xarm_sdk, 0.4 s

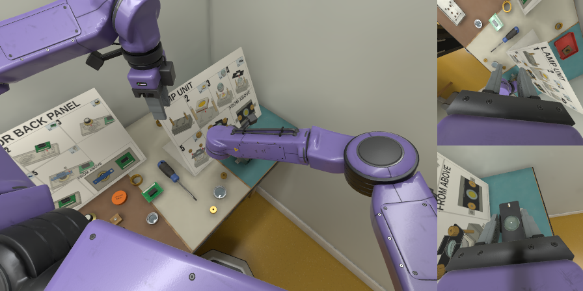R 557 44 97, 69 -34 -64, -44 -90 0, 47. L 396 256 334, -1 0 -100, 96 26 -1, 34. Base. Head 18 56. Camera 118 22 674, 53 17 -83, 31 -95 0
right.set_servo_cartesian([556.8, 44.4, 96.6, 180.0, -50.0, -26.1])
right.set_gripper_position(425)
left.set_servo_cartesian([396.2, 256.0, 333.8, -179.5, -0.1, 105.3])
left.set_gripper_position(309)
base.move(0.0, 0.0, 0.0)
head.move(18.1, 55.9)

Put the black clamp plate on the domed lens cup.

right.set_servo_cartesian([557.0, 44.5, 95.4, 180.6, -49.9, -26.6])
right.set_gripper_position(561)
left.set_servo_cartesian([396.1, 255.9, 333.8, -179.5, -0.1, 105.3])
